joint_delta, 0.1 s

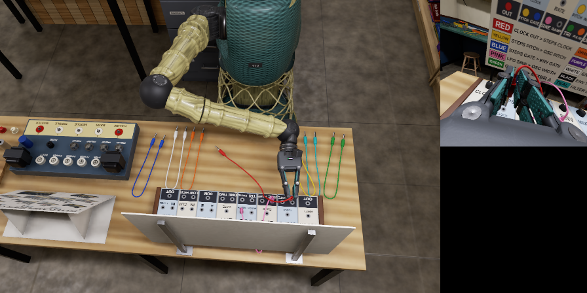R joints 110 14 67 112 19 84 112, 813 145 1016, 99 7 -15, 7 -100 0, 12. Torso joints 524. Base. Camera 1233 19 2160, -46 -10 -88, -8 99 -7

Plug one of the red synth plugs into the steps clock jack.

R474491466476401505536488 B500500500
